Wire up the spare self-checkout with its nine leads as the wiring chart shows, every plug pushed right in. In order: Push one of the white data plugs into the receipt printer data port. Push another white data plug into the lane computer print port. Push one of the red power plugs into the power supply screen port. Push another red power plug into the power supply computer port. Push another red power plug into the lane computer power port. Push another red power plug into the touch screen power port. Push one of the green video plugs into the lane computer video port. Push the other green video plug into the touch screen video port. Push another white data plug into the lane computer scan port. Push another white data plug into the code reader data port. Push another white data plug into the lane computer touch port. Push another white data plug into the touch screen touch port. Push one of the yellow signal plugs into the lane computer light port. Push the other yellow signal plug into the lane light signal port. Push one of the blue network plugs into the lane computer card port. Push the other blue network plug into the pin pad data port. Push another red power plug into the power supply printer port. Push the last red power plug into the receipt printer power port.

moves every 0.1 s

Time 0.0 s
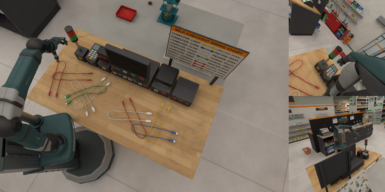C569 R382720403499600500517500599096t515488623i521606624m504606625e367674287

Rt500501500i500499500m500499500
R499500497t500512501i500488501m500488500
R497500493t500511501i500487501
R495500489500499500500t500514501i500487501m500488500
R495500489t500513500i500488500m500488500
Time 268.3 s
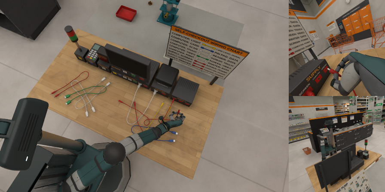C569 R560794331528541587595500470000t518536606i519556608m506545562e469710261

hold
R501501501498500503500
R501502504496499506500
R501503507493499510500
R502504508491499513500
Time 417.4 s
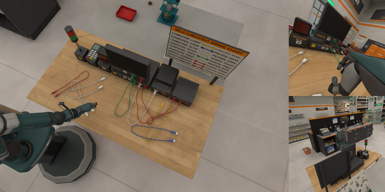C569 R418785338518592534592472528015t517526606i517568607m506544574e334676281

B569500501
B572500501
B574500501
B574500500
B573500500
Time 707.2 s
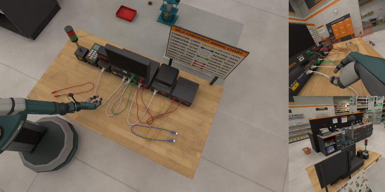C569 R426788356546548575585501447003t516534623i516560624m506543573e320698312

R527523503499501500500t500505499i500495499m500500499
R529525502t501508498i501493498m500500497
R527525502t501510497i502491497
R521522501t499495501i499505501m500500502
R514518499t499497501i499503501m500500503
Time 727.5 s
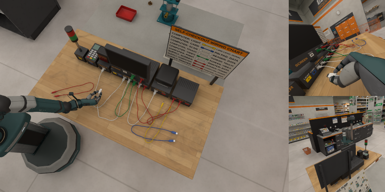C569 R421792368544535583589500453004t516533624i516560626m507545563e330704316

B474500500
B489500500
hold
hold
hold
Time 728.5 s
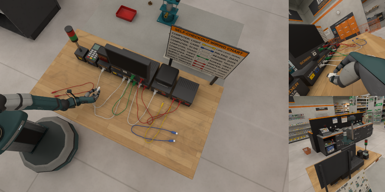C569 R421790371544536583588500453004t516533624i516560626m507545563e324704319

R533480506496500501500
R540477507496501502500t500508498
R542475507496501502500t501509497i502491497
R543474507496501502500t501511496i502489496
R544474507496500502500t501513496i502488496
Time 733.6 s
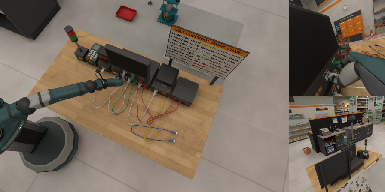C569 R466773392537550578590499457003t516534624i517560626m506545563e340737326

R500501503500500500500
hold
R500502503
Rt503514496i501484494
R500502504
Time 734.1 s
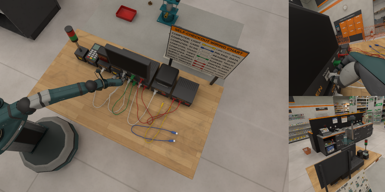C569 R466774392537550578590499457003t516534624i515560625m506545563e340738326

hold
R500502504
R500502504
R500501504
hold
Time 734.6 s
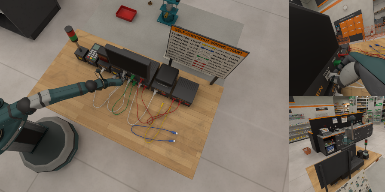C569 R466774392537550578591499457003t516534624i516559625m506545563e340738327

R500501504
hold
hold
hold
R500501502t502507498i501492498
R500501501t500499500i500499500
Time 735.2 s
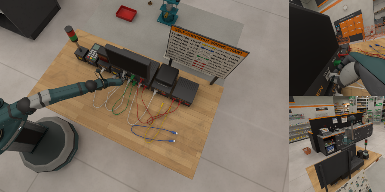C569 R466774392537550578591499457003t516534624i516560625m506545563e340738327

R501501501t500498500i500502500
Rt500496500i500504500
R500500500t500497500
hold
Ri500502500m500499504
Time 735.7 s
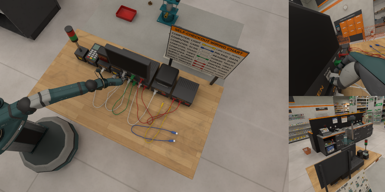C569 R466774393537550578591499458009t516530624i516564626m506545563e340738327

Rt500499500
Rm500498505
Rt500499500m500500506
hold
Rm500501504
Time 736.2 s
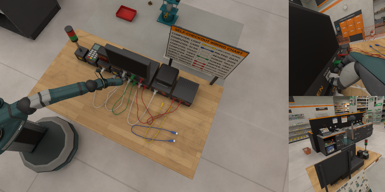C569 R466774392537550578591499458010t515529624i516566626m506543571e340738327

R499502499
R498505496m500500502
R498505495m500500502
hold
hold
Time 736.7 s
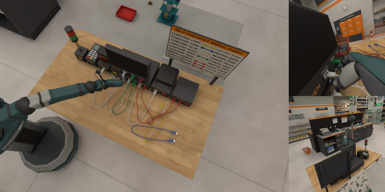C569 R465775391537550578590499457010t515529624i516566626m506543574e339736326

hold
hold
hold
R499499500
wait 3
Rt500504501i500494500
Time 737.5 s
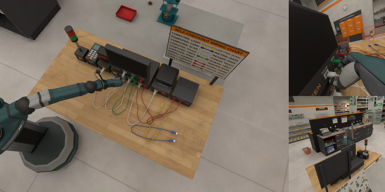C569 R465775391537550578590499457010t515529624i516566626m506543574e339736326

hold
Rt500504500i500493499
Rt500506500i501493500
Rt500504499i501495499
Rt500510497i501490497m500500498
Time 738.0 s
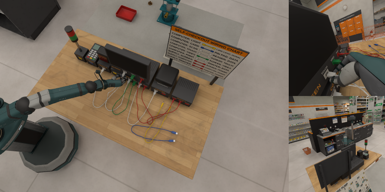C569 R465775391537550578590499457004t515532625i516560627m506543574e339736326

Rt501515495i502485494m500500497
Rt502517494i503484493
Rt501518494i503483493m500500497
Ri503483494m500500497
Rm500500497
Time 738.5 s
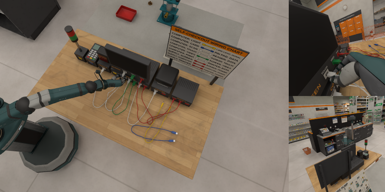C569 R465775391537550578590499457003t515534624i516559626m506544569e339736326

Rm500500497
hold
Rm500500497
hold
Rt502517494m500500497
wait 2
Rt502522492i504477490m500501498
R500499500t502524491i504476489
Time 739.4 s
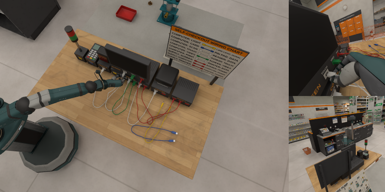C569 R465775391537550578590499457002t516534624i516559626m506544564e339736326

R500498500i505475489
hold
R500498501
hold
R500499502
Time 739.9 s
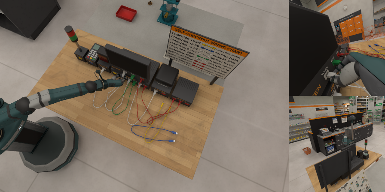C569 R466775391537550578590499457003t515534624i516558626m506545563e339736326

hold
R500500503
hold
R500501503
R499501504
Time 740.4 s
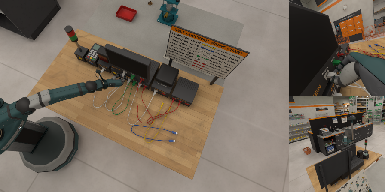C569 R466775391537550578590500457003t514534624i516559626m506545563e339737326

Rt505524491
R500500505
hold
hold
hold
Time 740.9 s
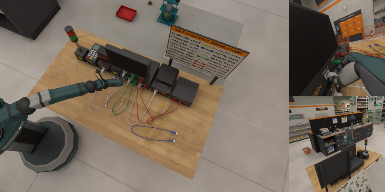C569 R466775392537550578590500457003t515534624i516559626m506545563e339737326

R499500503t504522492i504478491
Rt504521493i504480492
R500499503t503520493i503481492
R501499503t503518493
Rt503518494i502481493
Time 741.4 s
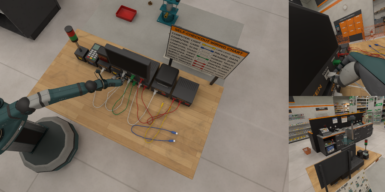C569 R465774392537550578590500457003t515534624i516559626m506545563e339737326

Rt504517494i503482493
R501501503
R501501504
R500502504
hold
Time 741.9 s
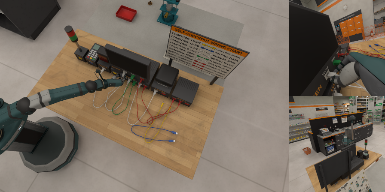C569 R466775392537550578590500457003t515534624i516559626m506545563e340737326

R500501505
hold
hold
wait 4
R501500505
hold
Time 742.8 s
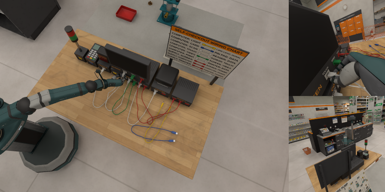C569 R466774392537550578590500457003t514534624i516559626m506545563e340738327

R500500505
hold
R500499505
hold
R500500506500499500500t505518494
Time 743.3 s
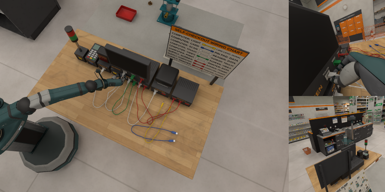C569 R466774392537550578591500457003t514534624i516559626m506545563e340738327

R501501507
hold
hold
hold
hold
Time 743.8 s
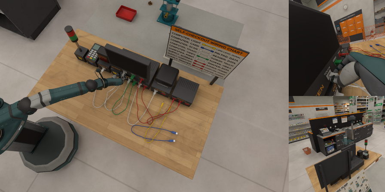C569 R466774393537550578591500458003t517534624i516559626m506545563e340739327

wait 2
Rt503527489i505472488m500500501
R500501504t505538480i508462478
R500501505t505539479
R500501506i508461477
R500501506t505538480m500500499
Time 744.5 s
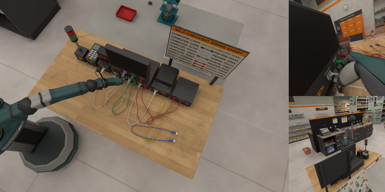C569 R466774393537550578591500458002t517535624i516559626m506545563e340740327

R500502506
hold
R500502507
hold
hold
hold
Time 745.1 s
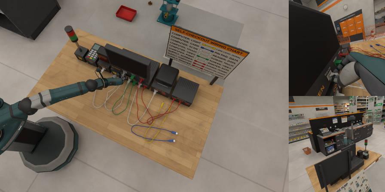C569 R466774393537550579591500458002t516535624i516559626m506545562e340741327

R500502504
R500502502
hold
R500502502
hold
hold
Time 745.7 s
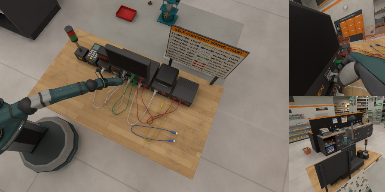C569 R466774393537550578591499458002t517535624i516559626m506545562e340740327

R500502504
R500503506
R500504508
R500504509500499500500
R500503509
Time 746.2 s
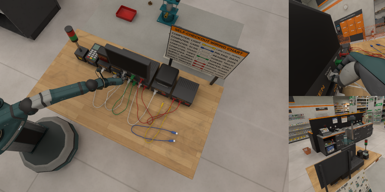C569 R466774394537550579591500458002t516535624i516559626m506545562e340742327

R499502508
R499501507
R499501508
R500501508
R501502507
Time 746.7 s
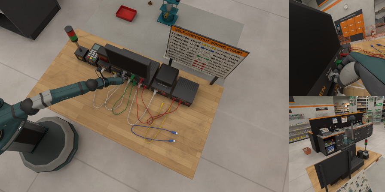C569 R467774394536550579591500458001t515535624i516559626m506545562e340744328

R500504507
R500505508
Rt505538480
R499505509500499500500
R499504507
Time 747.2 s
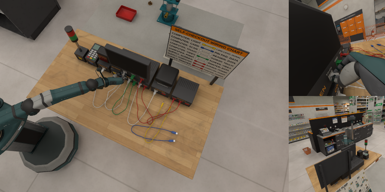C569 R467774395536550579591499458001t515536624i516559626m506545562e341745328

hold
R499503507
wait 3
R499502505t502521492i504478491
R499501502500500500500t501500500i500499500
Rt500498500i500502500
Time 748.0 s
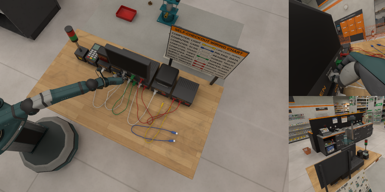C569 R467774395536550579591500458002t515535624i515560626m506545562e340743328

R499501502t500496500i500504500
Rt500493500i500505499m500500502
R499499501i500504499m500497504
R499494498m500499507
R499489494i500500499m500500504
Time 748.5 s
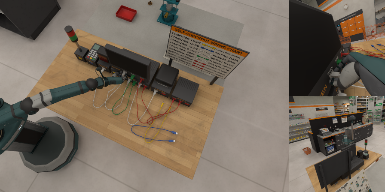C569 R466773395536550579591500458012t515528624i515567625m506543566e340742328

R495487488500501500500i500499500m500500503
R492488483500501500500m500501504
R490491484500501500500t501500500
R492494487500501500500m500501504
R496497492
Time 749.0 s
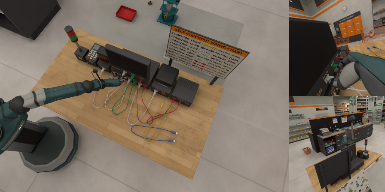C569 R463768388538549578590499456013t515527624i515566625m507544572e337727324

hold
Rm500500501
hold
R499499499
R496498492500501500500
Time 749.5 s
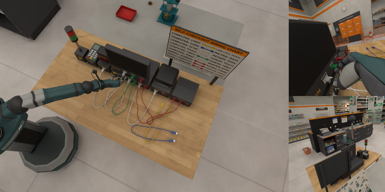C569 R463768387539550578590499456013t515527624i515566625m507544574e336726324

R491496482500502500500
R484493469500503500500
R480491460500504500500
R477495453500505501500
R475500451500505501500
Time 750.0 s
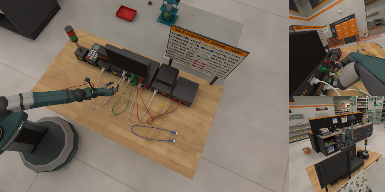C569 R454765368544549575587499450013t515527624i515566625m507544574e329709316

R475505452500505500500
R478507457499505500500
R486507471
R494505485500502501500
R498503496
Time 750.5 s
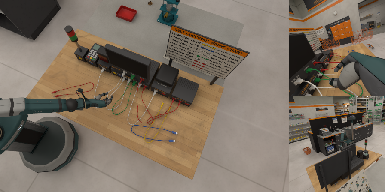C569 R446768353548550572583499445013t515527624i515566625m507544574e323699310

hold
hold
Rt500499501i500502501
Rt499491502i499511502
Rt499477502i499525501
Rt500470500i499529499
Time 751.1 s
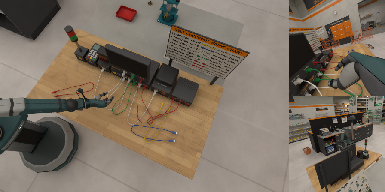C569 R446768353548550572583500445027t514519626i515577627m507544574e323699309

Rt501470497i501528496
Ri501517497
Rt500489497
Rt500495499
hold
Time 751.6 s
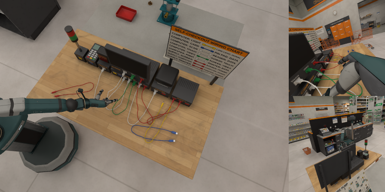C569 R446768353548550572583500445072t515488623i515605624m507544574e323699309

hold
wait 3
R501505502499499500500t500511502i500489502
R502510505498499501500t500512501i500484500
R503517509497498502500t500514500i500485497
R503520511497497502500t500510496i500489491
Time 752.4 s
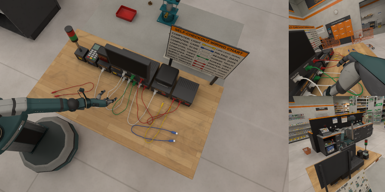C569 R447772355546552572584499446052t515500624i515590624m507544574e325701311

R502518509497498502500t500511490i501488483
R501513506498498502500t501513483i501489486
R500506503i501490491
R500502501t501511491i501490498
Rt500510497i500495500
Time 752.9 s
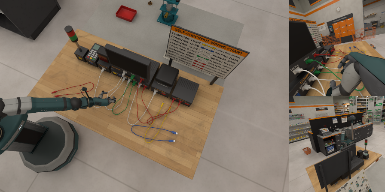C569 R447778358543555571586500448027t517517607i517573608m507544574e327705312

Rt501511499i501495500
Rt500502500i501497500
Rt500499500i500497500
Rt500498500i500498500
Rt500503500
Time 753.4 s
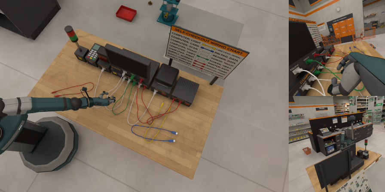C569 R447777358543555571586500448017t517523607i517567608m507544574e327705312

Rt500501500 B502500500
Rt500502499i500497499m500500499 B510500500
Rt500502500i500499500m500500501 B522500500
R502501499500500500500t500503499i500498499m500499500 B535500500
Ri500501500m500500501 B545500499
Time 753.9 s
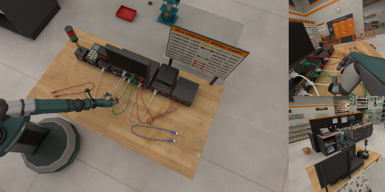C569 R454777354543555571586499448013t517527606i518565607m507544574e334705309

B553500499
B560500499
B566500500
Rt501499501 B569500499
B570500499
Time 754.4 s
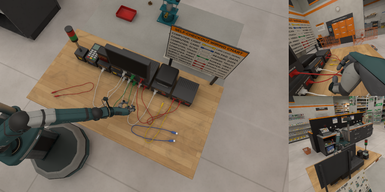C569 R483777340543555571585499448012t517528606i518566607m507544574e363705295

Rt500499501 B568500499
B564500500
B558500500
B551500500
B541500500
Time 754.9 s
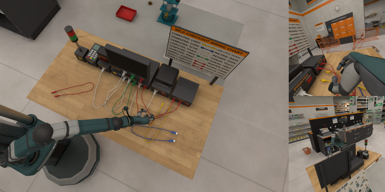C569 R512778327543555571585500448013t517527607i518566607m507544574e391705281

B530500499
B518500499
hold
hold
hold
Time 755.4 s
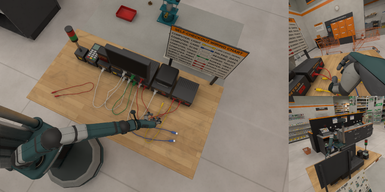C569 R519777322544555571585500448013t517527607i518566607m507544574e399705277

hold
hold
hold
R503506505499499501500
R507515511498498501500
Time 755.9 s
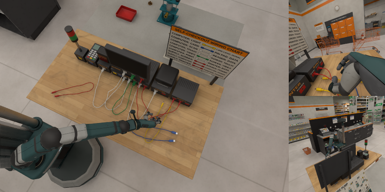C569 R520778323543556571586500448013t517527607i518566607m507544574e399705278

R513527519496496502500
R516534524494495503500
R518537527494494504500
R518536526494495503500
R514529520495496502500
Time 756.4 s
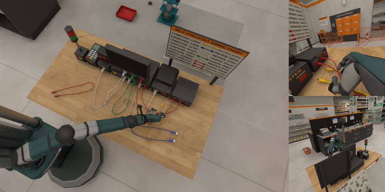C569 R527795335534564568590500456013t517527607i518566607m507544574e409723284

R509519513497497502500
R504509506
hold
hold
hold
